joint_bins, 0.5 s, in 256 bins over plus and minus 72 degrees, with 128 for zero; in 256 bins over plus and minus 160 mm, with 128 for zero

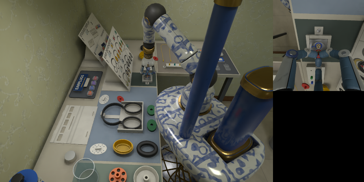R joints -21 52 -28 103 41 35 -64, 524 -1 34, 0 0 -100, 85 53 0, 6, tips 0 -11 132, 10 5 132, -9 5 132. Torso joints 592. Base. Camera -355 527 843, 65 -33 -69, -45 -89 0

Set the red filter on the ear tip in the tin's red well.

128 129 128 128 128 128 128 0 128 128 128 129 129 129 128 128 128 128 128 128 128
